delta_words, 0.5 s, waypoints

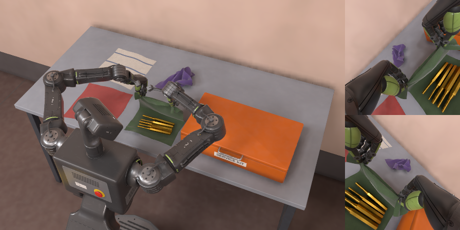R -34 1414 1363, -4 100 1, 21 0 98, 0, tips 13 40 124, 20 50 125, 4 46 123, -13 47 122, -27 49 109. L -185 1417 1437, 5 100 -5, -66 -1 -75, 0, tips 14 -38 124, 23 -51 125, 5 -50 125, -12 -47 122, -28 -49 109. Base. Camera 1562, -2 74 67, 100 2 0

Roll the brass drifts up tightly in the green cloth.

R left 1 up 1 near 2 tipaway 0t505526488i499486494m500498498r500501500l500500500 L left 1 up 1 near 2 tipaway 0t503474488i497514493m500506497r500499500l500500500 B522500500
